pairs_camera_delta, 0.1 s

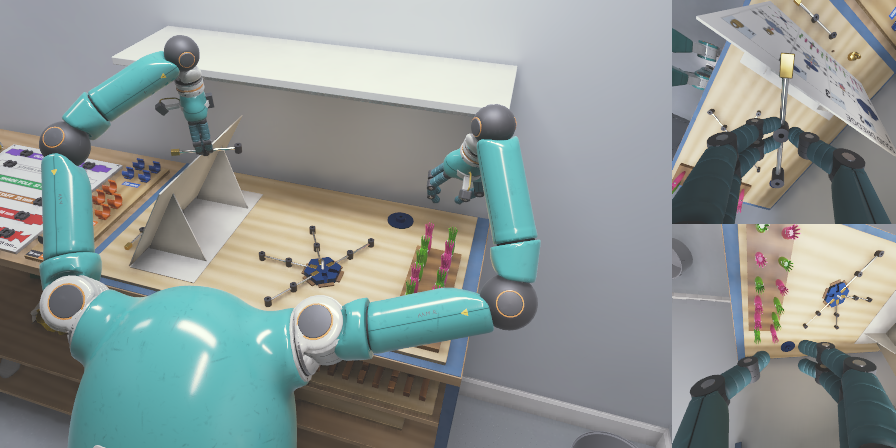R 234 -59 1143, -15 47 87, -98 -22 -5, 31, tips 0 -24 146, 12 24 147, -12 23 147. L -311 -185 1300, 3 71 70, -22 -68 70, 6, tips 0 12 144, 12 -11 146, -12 -10 146. Base. Camera 975, 0 -80 -60

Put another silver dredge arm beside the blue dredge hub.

R: position x=+0 y=+0 z=+0 grip=+1 thumb thumb_x=+0 thumb_y=+0 thumb_z=+0 index index_x=+0 index_y=+0 index_z=+0 middle middle_x=+0 middle_y=+0 middle_z=+0 | L: position x=+59 y=+18 z=-5 rotation rx=-1.0 ry=+2.5 rz=+2.6 grip=-6 thumb thumb_x=+0 thumb_y=-18 thumb_z=-9 index index_x=+0 index_y=+18 index_z=-9 middle middle_x=+0 middle_y=+18 middle_z=-9 | base forward=+0 left=+0 turn_left=+0.0
